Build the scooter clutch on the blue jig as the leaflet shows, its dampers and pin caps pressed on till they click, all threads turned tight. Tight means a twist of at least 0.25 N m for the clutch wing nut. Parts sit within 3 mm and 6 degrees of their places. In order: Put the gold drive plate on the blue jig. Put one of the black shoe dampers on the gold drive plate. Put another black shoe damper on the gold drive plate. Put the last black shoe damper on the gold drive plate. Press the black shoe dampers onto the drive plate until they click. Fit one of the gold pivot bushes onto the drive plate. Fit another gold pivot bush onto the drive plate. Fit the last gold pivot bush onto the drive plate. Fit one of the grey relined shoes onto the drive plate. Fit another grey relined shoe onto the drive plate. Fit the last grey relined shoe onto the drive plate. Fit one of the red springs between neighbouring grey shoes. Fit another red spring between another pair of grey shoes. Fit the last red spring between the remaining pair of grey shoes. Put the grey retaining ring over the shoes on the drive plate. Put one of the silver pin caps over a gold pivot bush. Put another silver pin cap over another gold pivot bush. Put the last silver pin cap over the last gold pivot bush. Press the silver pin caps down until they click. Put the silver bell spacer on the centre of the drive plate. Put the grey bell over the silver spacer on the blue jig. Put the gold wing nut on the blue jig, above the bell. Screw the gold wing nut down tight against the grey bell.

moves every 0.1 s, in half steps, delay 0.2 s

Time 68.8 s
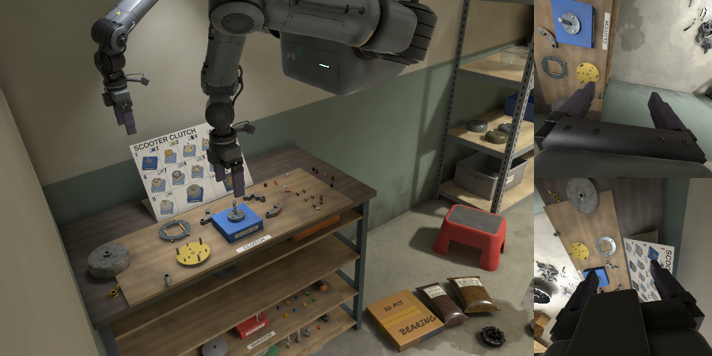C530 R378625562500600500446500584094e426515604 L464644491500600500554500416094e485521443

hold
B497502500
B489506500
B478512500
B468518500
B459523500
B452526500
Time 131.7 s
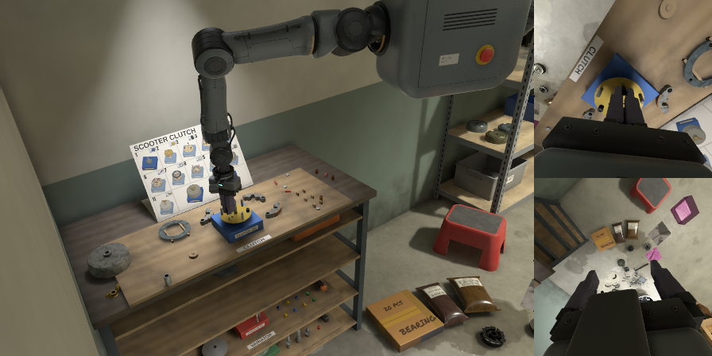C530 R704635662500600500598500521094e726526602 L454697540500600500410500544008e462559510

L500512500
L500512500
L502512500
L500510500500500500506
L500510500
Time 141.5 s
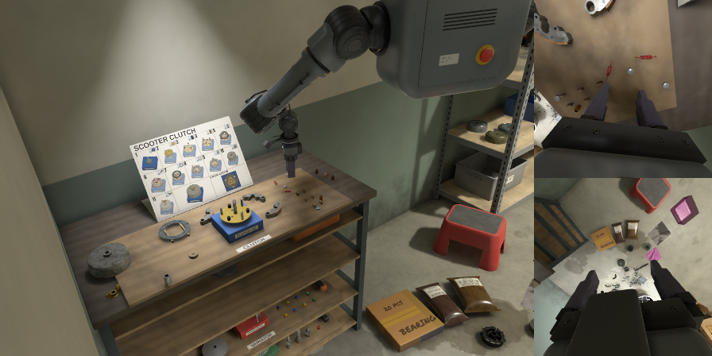C530 R704635662500600500598500521094e726526602 L513703612500600500494500600044e491615548

L577522581
L571522577502500500497
L556522560
L541520543500500500497
L526518528
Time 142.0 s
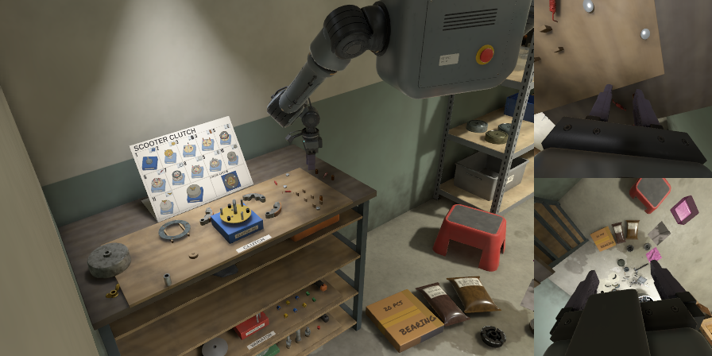C530 R704635662500600500598500521094e726526602 L535710635499600500494500600038e511617568

L515514517502500500497
L506508506
L500504500500500500497
hold
L500500500500500500497
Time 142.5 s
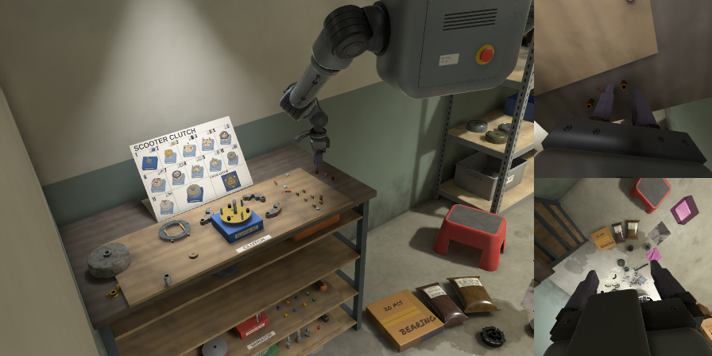C530 R703635662500600500598500521094e726526602 L539714639499600500494500600029e516616573

hold
hold
hold
L502516500
L502530500
L504534500
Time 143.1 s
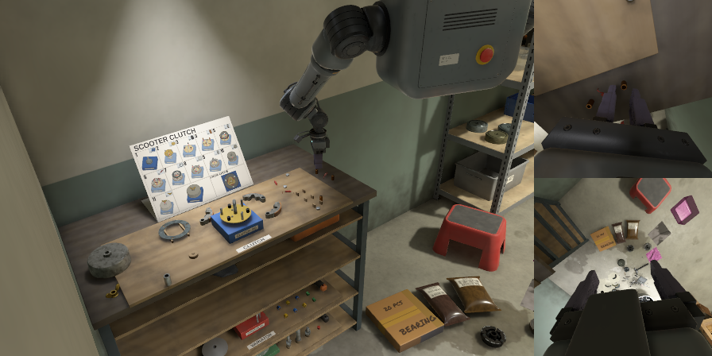C530 R703635662500600500598500521094e726526602 L539714640499600500494500600026e517617573

L502528500
L500516500
hold
hold
L500500500500500500474
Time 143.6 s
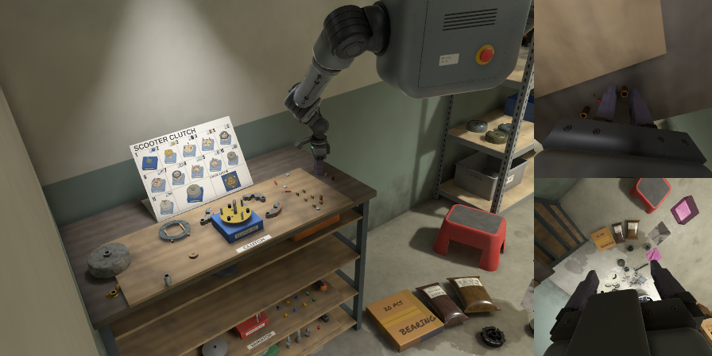C530 R703635662500600500598500521094e726526602 L539721640499600500494500600026e520617575

L500500500
hold
hold
hold
hold
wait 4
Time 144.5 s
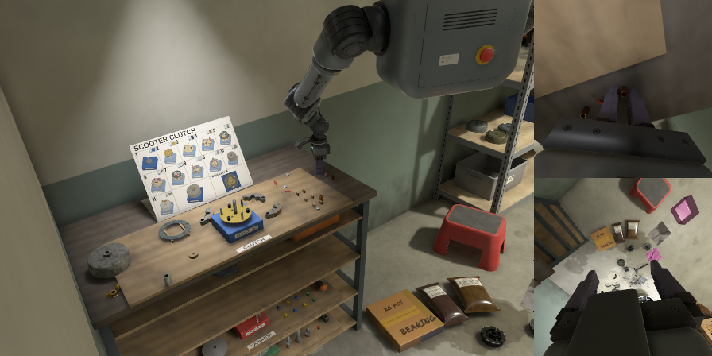C530 R704635662500600500598500521094e726526602 L539721640499600500494500600011e520617575

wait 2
L498482498
L492464494
L470462468
L444470438
L427474419
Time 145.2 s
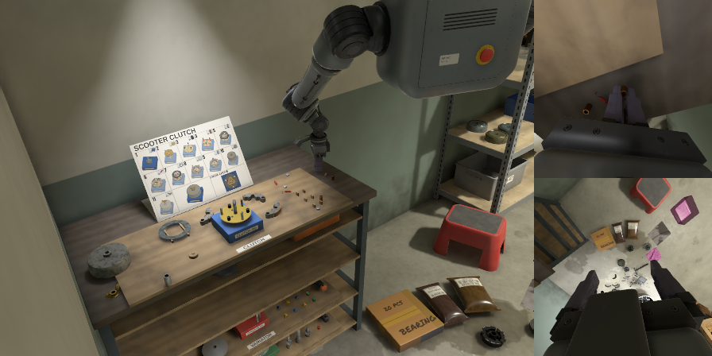C530 R704635662500600500598500521094e726526602 L538716638499600500495500600011e514617570

L421474415
L419474415
L419474413
L419474413
L421476413
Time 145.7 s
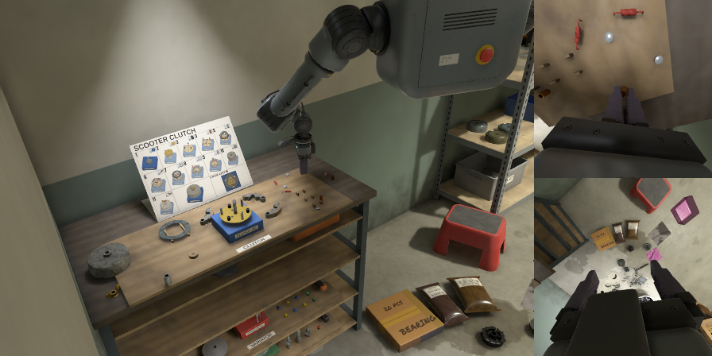C530 R704635662500600500598500521094e726526602 L518708616499600500494500600011e492615547

L419476413
L419474415
L421474415
L421474415
L419474413
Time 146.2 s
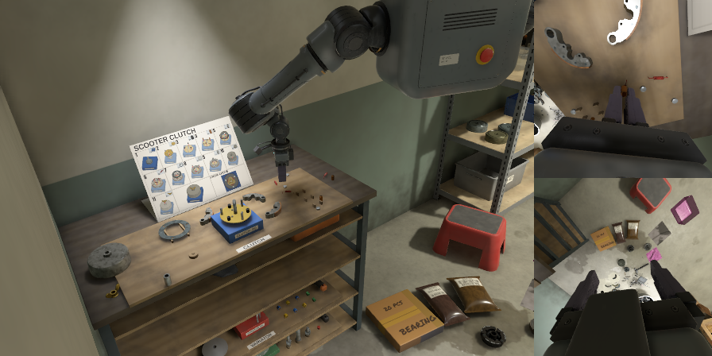C530 R703635662500600500598500521094e726526602 L494700590499600500495500600011e475601525

L419476413
L423476417
L429478423
L440484436
L453492451
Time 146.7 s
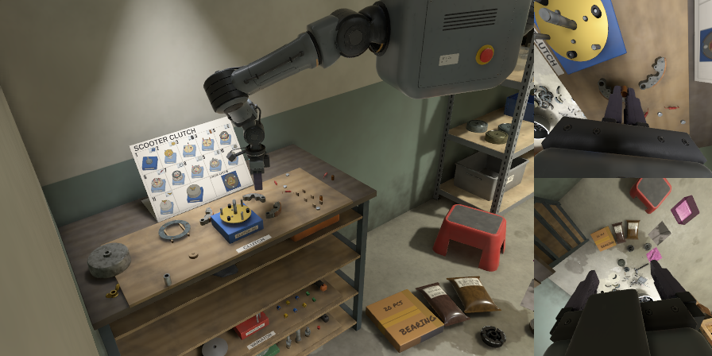C530 R703635662500600500598500521094e726526602 L474694569499600500495500600011e465576511

L470500468
L483506481
L493506492
hold
hold
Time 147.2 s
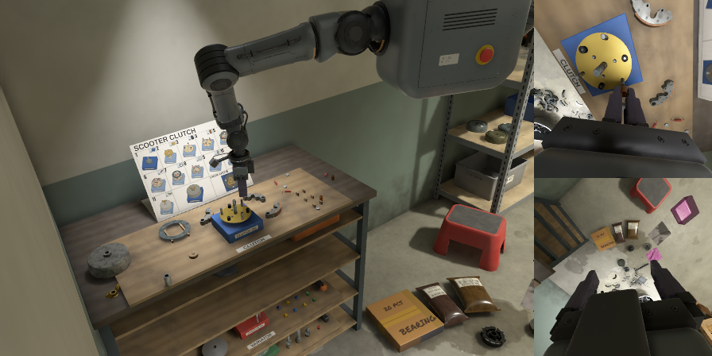C530 R704635662500600500598500521094e726526602 L465693559499600500495500600011e463567510

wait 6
L500502500
L500504500
L502508500
L502510500
L500510498
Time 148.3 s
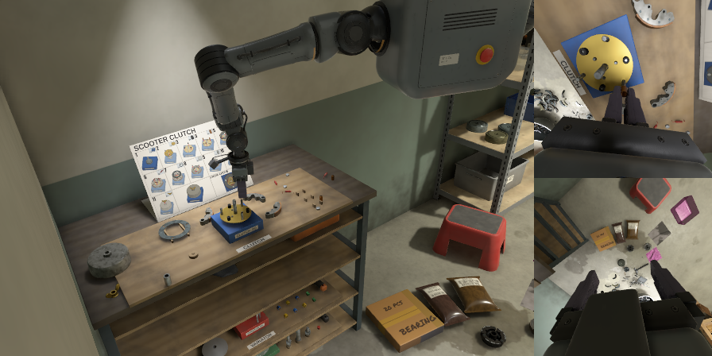C530 R703635662500600500598500521094e726526602 L465694559499600500495500600011e463569509

L498510500
L498512500
L500512500
L500510500
L500510500
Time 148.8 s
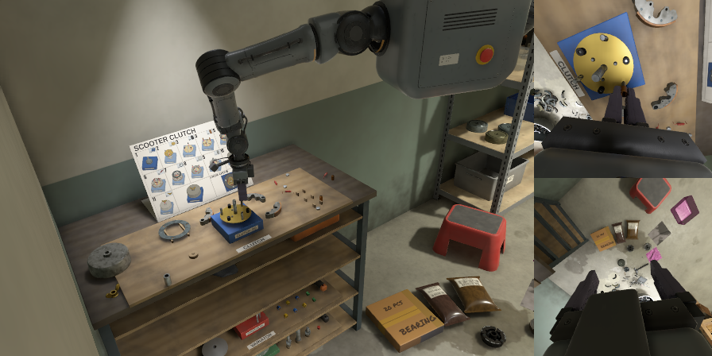C530 R704635662500600500598500521094e726526602 L465697559500600500494500600011e464572509

L500510500
L500512500
L500512500
L500510500
L500510500
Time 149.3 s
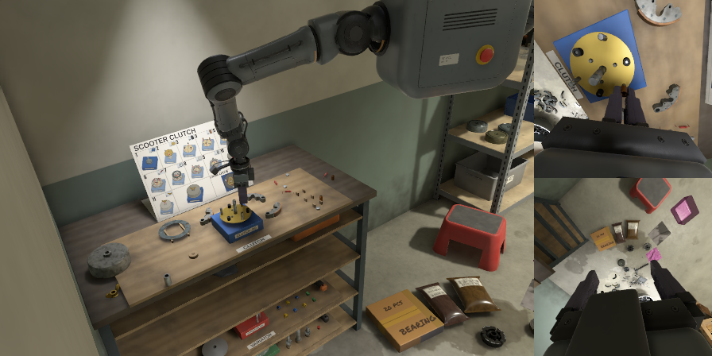C530 R703635662500600500598500521094e726526602 L465700559500600500494500600011e465575509

L500510500
L500508500
L500504500
hold
hold
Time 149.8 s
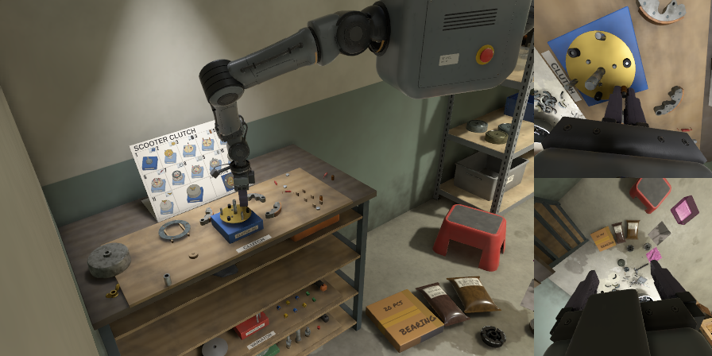C530 R704635662500600500598500521094e726526602 L465703559499600500494500600011e465577509

hold
hold
L500502500500500500510
L500502500500500500509
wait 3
L500500500
hold
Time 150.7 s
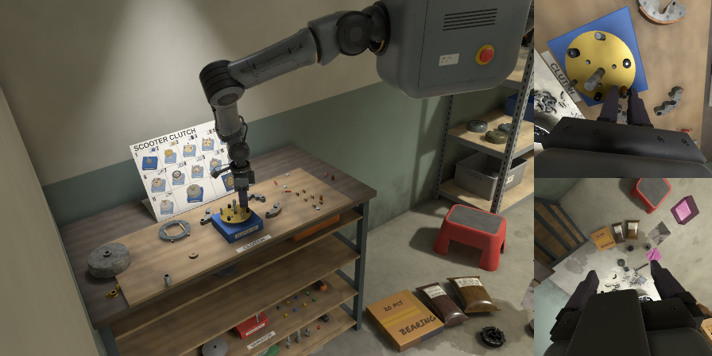C530 R703635662500600500598500521094e726526602 L465703559499600500494500600020e465577509

hold
L500480500
L504460502
L527454522
L555464542500500498506
L580486559
L594508568
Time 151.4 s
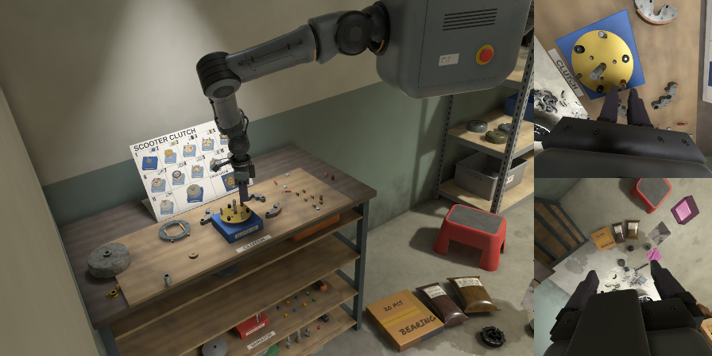C530 R703635662500600500598500521094e726526602 L469695562499600500494500600020e464573510

L600520572
L599522574
L598522572
L598522572
L598522572
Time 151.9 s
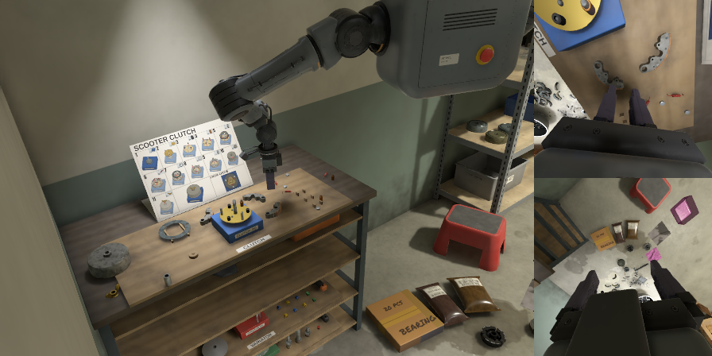C530 R703635662500600500598500521094e726526602 L497698583500600500494500600026e473598520

L600522572
L598520570
L598520570
L598522572
L598522572
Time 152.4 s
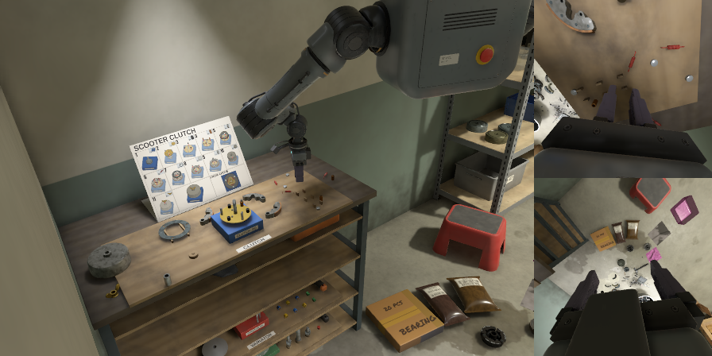C530 R704635662500600500598500521094e726526602 L522704600500600500495500600026e490616540

L596520570
L590520566
L575520555
L556520540
L533518524
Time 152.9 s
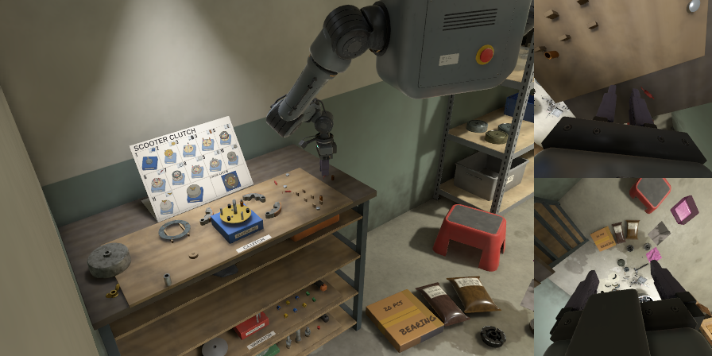C530 R704635662500600500598500521094e726526602 L547710620500600500494500600026e510623559

L519514513
L508508506
hold
hold
hold
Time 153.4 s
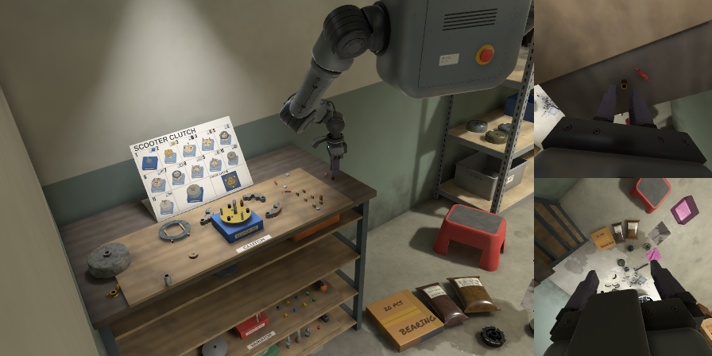C530 R704635662500600500598500521094e726526602 L554713625500600500494500600026e516623563

hold
hold
L500500500
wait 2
L500516500
L502532500
L502534500
L502528500
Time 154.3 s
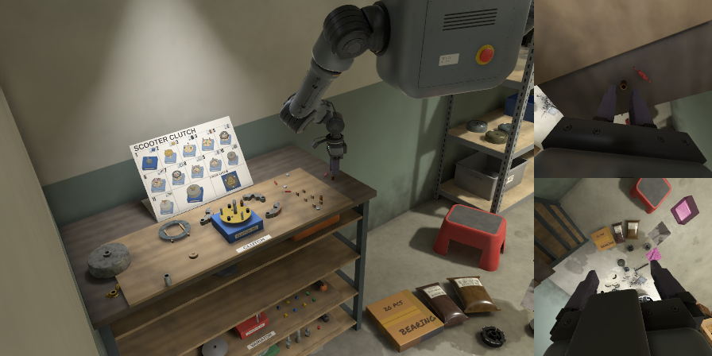C530 R703635662500600500598500521094e726526602 L554717625500600500494500600026e516623563

L500516500
hold
hold
L500500500500500500474
hold
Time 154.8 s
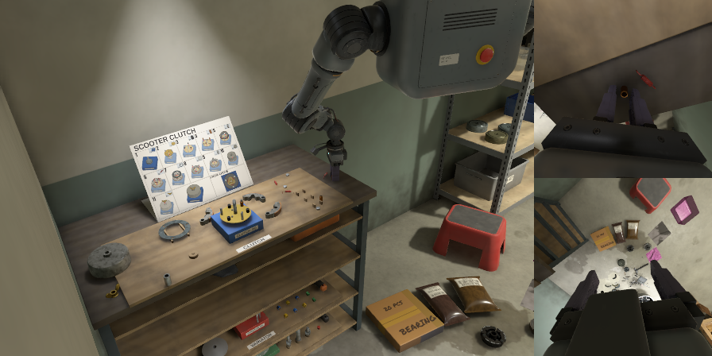C530 R704635662500600500598500521094e726526602 L554721624500600500495500600026e518624564

hold
hold
hold
hold
hold
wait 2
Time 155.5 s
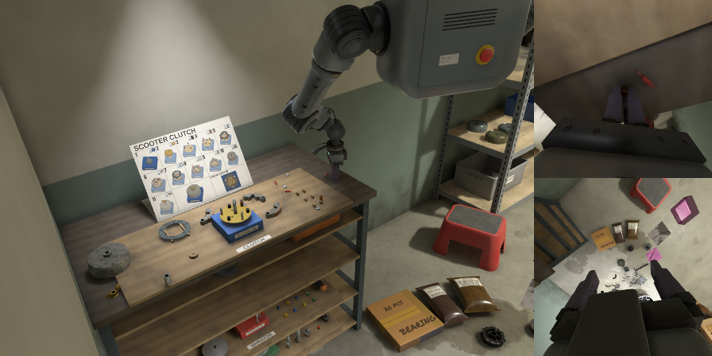C530 R704635662500600500598500521094e726526602 L554721624500600500495500600011e518624564

hold
L498482500
L492464494
L466462470
L440470442
L423476423
L417478417
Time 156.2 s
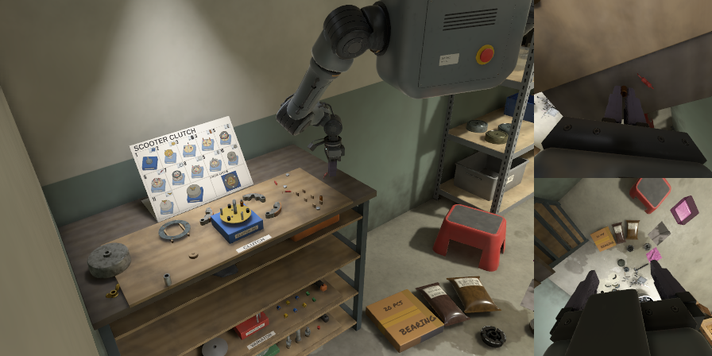C530 R703635662500600500598500521094e726526602 L545713616500600500495500600011e509623557

L417478417
L415478416
L415478418
L415478418
L415478418
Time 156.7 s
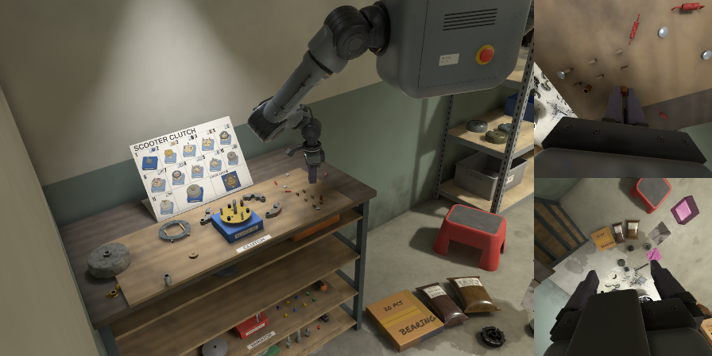C530 R704635662500600500598500521094e726526602 L525707595500600500495500600011e488615535

L415478416
L415478416
L417478419
L417476419
L417476419
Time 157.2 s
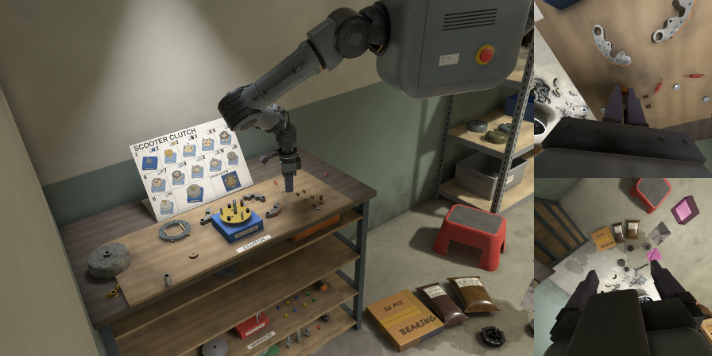C530 R703635662500600500598500521094e726526602 L501701573500600500495500600011e471594515

L415476418
L415478418
L419478421
L423480425
L436486438
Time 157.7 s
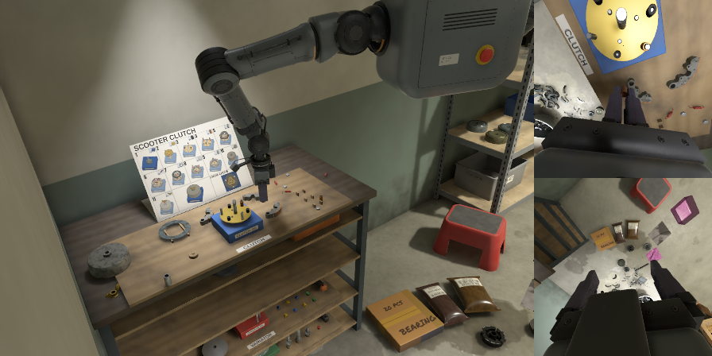C530 R703635662500600500598500521094e726526602 L476694548500600500495500600011e463563509

L453494453
L470502470
L481506483
L491506491
hold
